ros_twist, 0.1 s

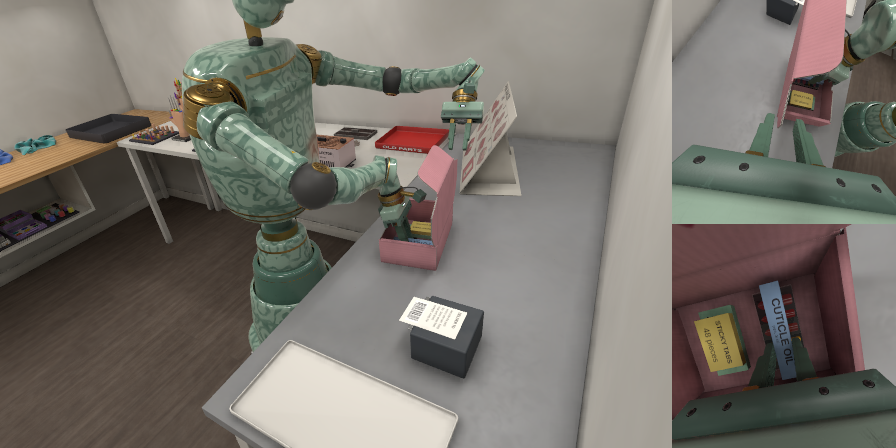R 452 -52 38, 27 -2 -96, -2 -100 1, 23. L 552 167 228, -2 -62 -78, -100 1 1, 27. Base. Camera 691 -937 671, -39 76 -52, 92 38 -13

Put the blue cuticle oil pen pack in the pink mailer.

right_twist: {linear: {x: 0.001, y: -0.006, z: -0.003}, angular: {x: 0.00, y: 0.00, z: 0.00}}
right_gripper: {position: 0.034}
left_twist: {linear: {x: 0.000, y: 0.000, z: 0.000}, angular: {x: 0.00, y: 0.00, z: 0.00}}
left_gripper: {position: 0.027}
cmd_vel: {linear: {x: 0.000, y: 0.000}, angular: {z: 0.00}}
